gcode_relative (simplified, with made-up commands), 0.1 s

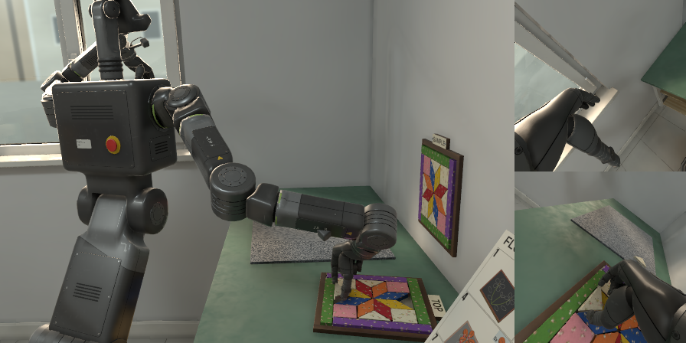R -56 -637 38, -3 15 -99, 87 50 5, 32, tips 15 12 124, 15 75 126, 7 44 71, -10 40 63, -21 39 56. L 386 199 479, 0 0 -100, -100 0 0, 96, tips 15 12 123, 21 -106 124, 4 -106 125, -13 -107 122, -28 -104 102. Base. Camera -929 -822 527, 89 39 -23, 39 -92 -4

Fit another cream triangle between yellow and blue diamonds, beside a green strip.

T1 G91 G1 X0.0 Y-0.1 Z-1.9 A0.0 B0.0 C0.0 S17.7
